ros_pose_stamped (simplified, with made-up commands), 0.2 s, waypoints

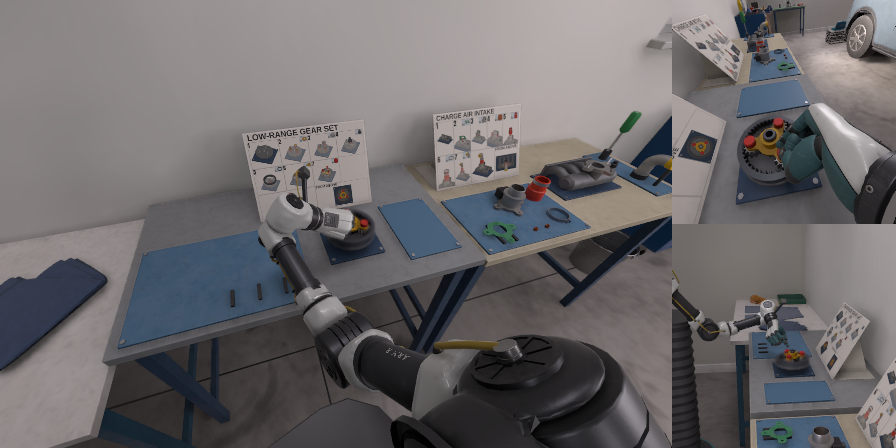R 539 -377 103, 48 -44 -76, -67 -74 1, 0, tips 21 44 81, 17 49 125, 6 44 74, -10 40 66, -22 39 60. Base. Head -33 43. Camera 67 -48 640, 60 -40 -69, -54 -84 0
pose: {position: {x: 0.5389, y: -0.3766, z: 0.1034}, orientation: {x: 0.874, y: -0.337, z: 0.324, w: 0.129}}
gripper: {position: 0.0000}
thumb: {thumb_x: 0.0209, thumb_y: 0.0445, thumb_z: 0.0806}
index: {index_x: 0.0173, index_y: 0.0486, index_z: 0.1248}
middle: {middle_x: 0.0060, middle_y: 0.0435, middle_z: 0.0743}
ring: {ring_x: -0.0104, ring_y: 0.0397, ring_z: 0.0665}
little: {little_x: -0.0220, little_y: 0.0385, little_z: 0.0602}
base: {forward: 0.0000, left: 0.0000, turn_left: 0.000}
head: {pan: -0.575, tilt: 0.752}

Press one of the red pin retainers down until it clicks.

pose: {position: {x: 0.5392, y: -0.3755, z: 0.1042}, orientation: {x: 0.914, y: -0.285, z: 0.260, w: 0.122}}
thumb: {thumb_x: 0.0208, thumb_y: 0.0443, thumb_z: 0.0805}
index: {index_x: 0.0175, index_y: 0.0479, index_z: 0.1247}
middle: {middle_x: 0.0060, middle_y: 0.0432, middle_z: 0.0750}
ring: {ring_x: -0.0104, ring_y: 0.0397, ring_z: 0.0664}
little: {little_x: -0.0219, little_y: 0.0384, little_z: 0.0605}
